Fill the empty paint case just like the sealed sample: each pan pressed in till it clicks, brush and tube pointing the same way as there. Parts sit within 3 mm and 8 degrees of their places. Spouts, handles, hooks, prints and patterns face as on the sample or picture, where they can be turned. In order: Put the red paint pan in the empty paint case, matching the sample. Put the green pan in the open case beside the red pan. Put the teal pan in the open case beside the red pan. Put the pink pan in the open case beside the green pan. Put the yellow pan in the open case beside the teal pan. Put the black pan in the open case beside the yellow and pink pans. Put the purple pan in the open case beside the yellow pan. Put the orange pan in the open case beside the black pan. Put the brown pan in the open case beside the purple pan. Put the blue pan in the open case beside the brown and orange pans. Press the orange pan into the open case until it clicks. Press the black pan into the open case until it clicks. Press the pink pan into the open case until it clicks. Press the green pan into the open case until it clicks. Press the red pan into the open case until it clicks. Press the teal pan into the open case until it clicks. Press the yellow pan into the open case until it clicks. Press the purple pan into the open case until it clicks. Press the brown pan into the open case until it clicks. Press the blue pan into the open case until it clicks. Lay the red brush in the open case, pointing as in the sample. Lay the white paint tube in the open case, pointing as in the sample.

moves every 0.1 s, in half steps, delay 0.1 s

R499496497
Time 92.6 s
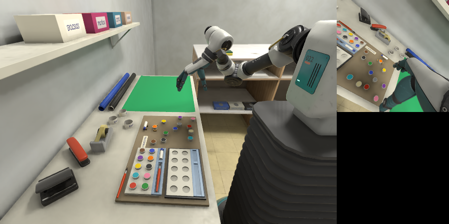C531 R524576431500600500400500505096t515488623i521606624m504606625r487607622l472604602e588577477

hold
R502498497i501500500r500489501l500498501
R502498497i502500500m501500500r500458494l502476507
Rm502500500r502436467l506446496
Rm502500500r503448447l507438468
Ri501500500r502475456l504461454
Rl502488462
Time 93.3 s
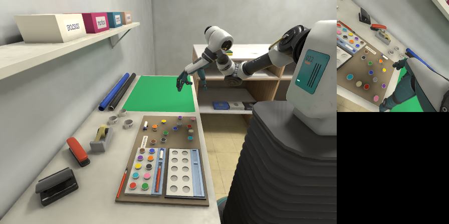C531 R524576431500600500400500505096t515488623i523606624m506606625r489543592l477551599e588577477

hold
Rr500501495l501500494
R500492496r500500498l500500498
R500476496r500500498e504478505
R501458498r500500498e507458504
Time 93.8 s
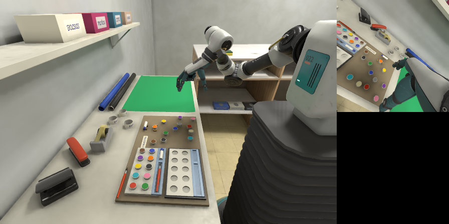C531 R524575431500600500400500505096t515488623i524605624m506606625r490540568l479539560e587576477

R501442498r500500498e507444504
R502442497e503448502
R500446496r500501499e503450499
R499454497e508452502
R499462497e514456503
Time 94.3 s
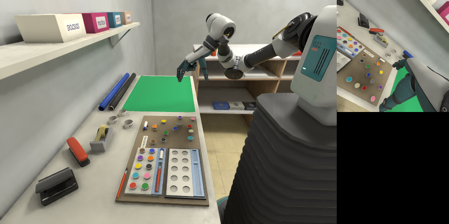C531 R524563431500600500400500504096t515488623i524605624m506606625r490540566l478539560e586566476

R499476497e518466505
hold
R502500497
hold
hold
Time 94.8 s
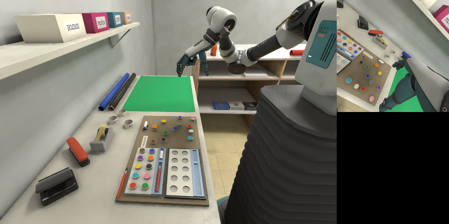C531 R524559431500600500400500505096t515488623i524605624m506606625r490540566l478539560e589560476

hold
B500500501
B497500507
B492499519
B486499532
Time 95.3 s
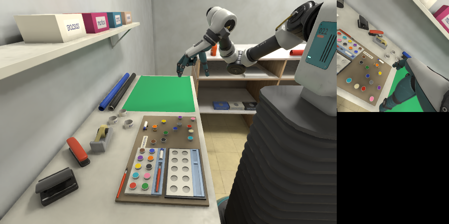C531 R524559430500600500400500504096t515488623i524605624m506606625r490540566l478539560e588560476

B481498544
B477497555
B473496565
B470496572
B468496577
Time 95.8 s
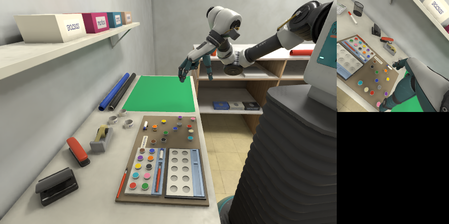C531 R526559415500600500401500487096t515488623i524605624m506606625r490540566l478539560e581560471

B467495580
B467495580
R501496498 B467495578
B469496573
B472496567
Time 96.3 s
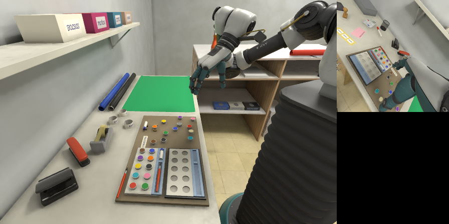C531 R534559390500600500408500460096t515488623i524605624m506606625r490540566l478539560e572560459

B476497560
B480497549
B484498538
B489499525
B495500512
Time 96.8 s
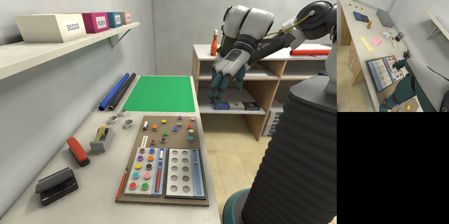C531 R544559375500600500418500442096t515488623i524605624m506606625r490540566l478539560e567560450

hold
hold
hold
hold
hold
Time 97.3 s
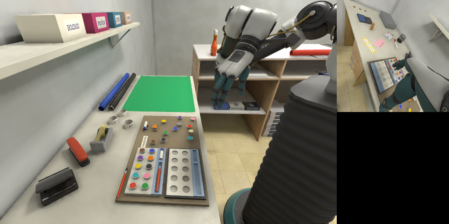C531 R545559373500600500420500441096t515488623i524605624m506606625r490540566l478539560e567560448

hold
hold
hold
hold
hold
R505498496499500497500
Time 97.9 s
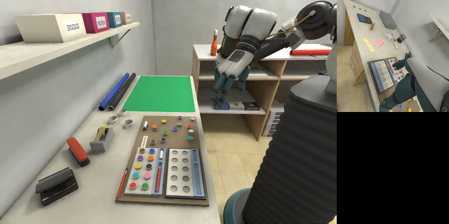C531 R545559373500600500419500441096t515488623i524605624m506606625r490540566l478539560e567560448

R511500492496500495500
R516502488493502492500
R521504487491502488500
R525504484487502481500
R531506481485504478500
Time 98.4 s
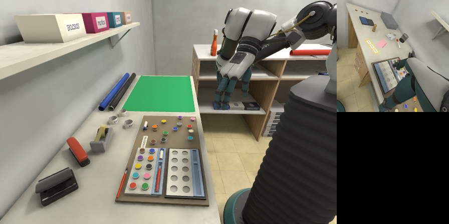C531 R548560371507600495419503441096t515488623i524605624m506606625r490540566l478539560e567561448

R537506479484504475500
R542504478483506470500
R546500475481508464500
R551498474479510460500
R554496473477510455500
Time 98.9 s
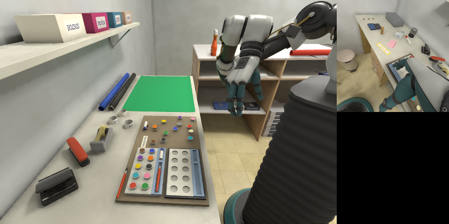C531 R560561365534591477418517445096t515488623i524605624m506606625r490540566l478539560e570564450

R558490475477512448500
R558484475478514442500
R558478478478516437500
R556472479481518432500
R552464481482520426500
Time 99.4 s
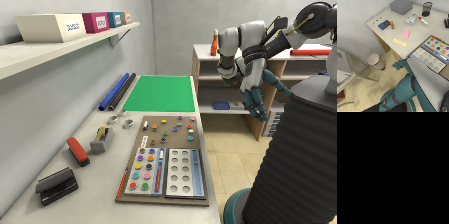C531 R575556359568558456427546449096t515488623i524605624m506606625r490540566l478539560e575567452

R547456483483522419500
R537450487487522413500
R528446491490524407500
R516442493494524400500
R502442497497522395500
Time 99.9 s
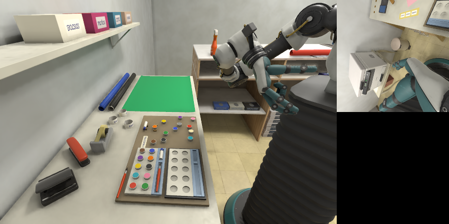C531 R584543355579502439462579453096t515488623i524605624m506606625r490540566l478539560e580569455

R487442499500520390500
R472446505502518386500
R457452508505516381500
R443464512508514376500
R430476514509510374500
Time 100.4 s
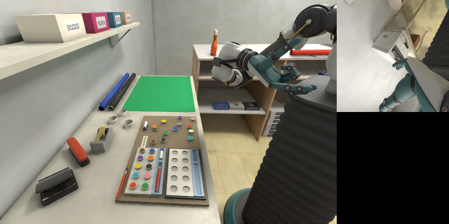C531 R576528356537442427538581455096t515488623i524605624m506606625r490540566l478539560e588572459

R420490519508506371500
R409502522507504369500
R402506523504506371500
R402502519499512387500
R410496514498520409500
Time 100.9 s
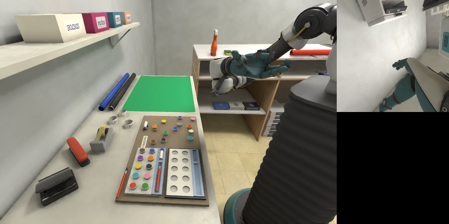C531 R551527362465447423589506455096t515488623i524605624m506606625r490540566l478539560e596573464

R419498509501524425500
R427506507502524430500
R434518507504522431500
R441528508506520432500
R449540506509518431500
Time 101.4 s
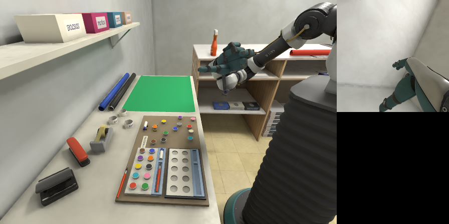C531 R530531366428485433565454440096t515488623i524605624m506606625r490540566l478539560e597570470

R460550505510518432500
R470558504512518433500
R481568505514516434500
R490572506514514434500
R498576508516514435500
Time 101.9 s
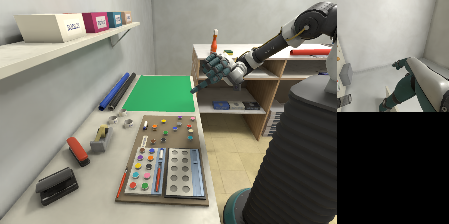C531 R521548369425535444522434428096t515488623i524605624m506606625r490540566l478539560e596565475

R506578510517514441500
R506582517520516445500
R504588525520520447500
R501588531520522452500
R502588533518524455500
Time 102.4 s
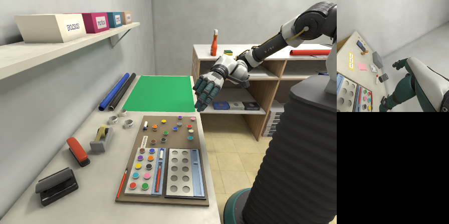C531 R523573376448578464477447418096t515488623i524605624m506606625r490540566l478539560e597563477

R505582535519522458500
R513576535518522460500
R516570532518520464500
R520564530516518468500
R522556526515514469500
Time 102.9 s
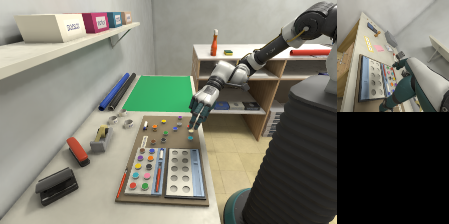C531 R526591385470594483450469419096t515488623i524605624m506606625r490540566l478539560e600567475

R523548524514512471500
R522542522512512475500
R523536520513510477500
R522530517511508481500
R518522513509506484500
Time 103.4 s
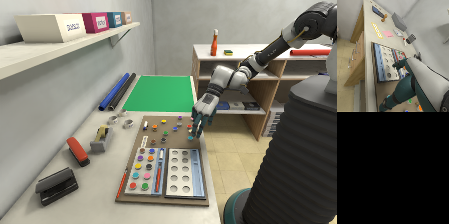C531 R533603392491599495438491422096t515488623i524605624m506606625r490540566l478539560e603569473

R515518511507506488500
R510512506506506490500
R508508502
R504504500502502497500
R503500499501500498500
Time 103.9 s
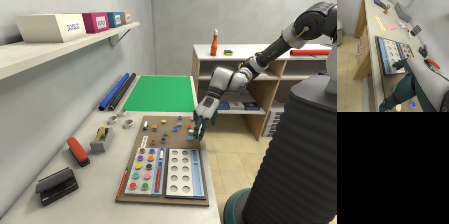C531 R536607394499600500434500425096t515488623i524605624m506606625r490540566l478539560e604571472

R501498498
hold
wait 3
R501496494
hold
hold
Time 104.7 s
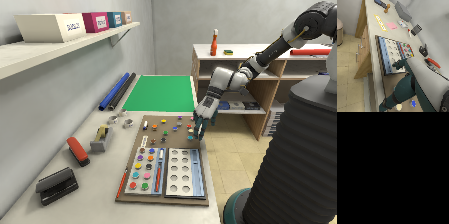C531 R536607394500600500434500425096t515488623i524605624m506606625r490540566l478539560e604571472

hold
R496500507500512500500t500509501i500488501m500491500
R491502520500526500500t500512501i500485501m500488500
R483508539500544500500t500513501i500487500m500488500
R476510551500558500500t500512500i500489500m500488500
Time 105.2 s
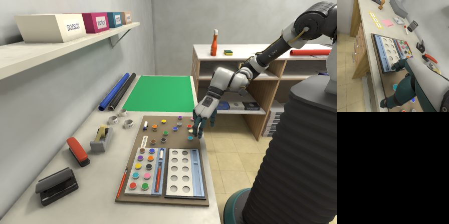C531 R535608397500600500426500433082t515497624i524592626m506597625r490540566l478539560e605570473

R474512559500566500500t500513500i500488500m500488500
R474512559502566501500t500512500i500488500m500488500
R474512559502568501500t500512500i500488500m500488500
R474512559500568500500t500511500i500490500m500488500
R474512559500568500500t500510500i500495500m500489500
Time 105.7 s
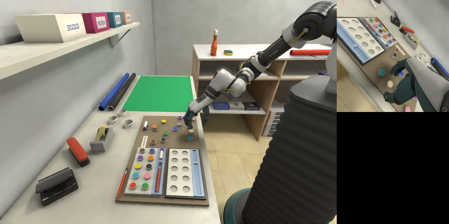C531 R528611412500600500402500483047t515515624i524575625m506579625r490540566l478539560e608570475

R473514556502566501500t500502500i500496500m500495500
R478520547502562501500t500503500m500497500
R483524534503552499500
R492522518501536498500t501509498i500495499m500495498r500500498l501500498
R497516505500524500500t500503500i500499500m500498500r501500500l501500500
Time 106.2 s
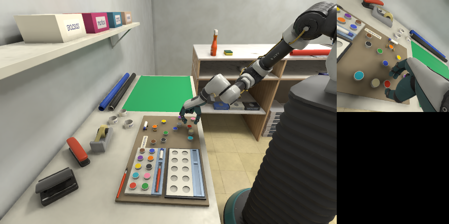C531 R523616424500600500405500533033t515522624i524570625m506570625r490540566l478539560e609575468

R500510500t499500500i500501500m500501500r500500501
Rt499497501r500500501l500500501
hold
Rt500499500
hold
R501504498
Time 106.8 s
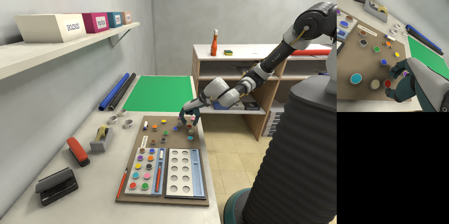C531 R523618425500600499408500540032t515524624i524570625m506571625r490540566l479539560e610578464

R502516497
R504524497
R501520498
R501512498t500505500i500495500m500495500
hold
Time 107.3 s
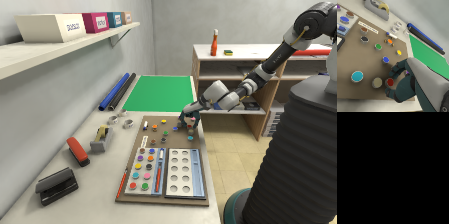C531 R523623425500600500408500540032t515523624i524570625m506571625r490540566l479539560e612580462

R499502497i500495500
Rt500504500i500495500m500495500
R501498498t500504500i500495500m500495500
Rt500504500i500495500
Rt500502499i500499499m500499499
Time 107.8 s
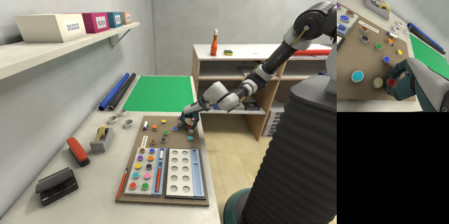C531 R523623425500600499408500539019t515529625i524563626m506563626r490540566l479539560e612580462

Rt501507498i499497499m500498499r500500499l500500499
Rt501513496i499495498m500495498r500500497l501500497
R500486496502496501500t502514496i499493498m500494498
R499464493502490501500t501514496m500493497r500500497
R493450468500476500500i499492497r500500497l501500497
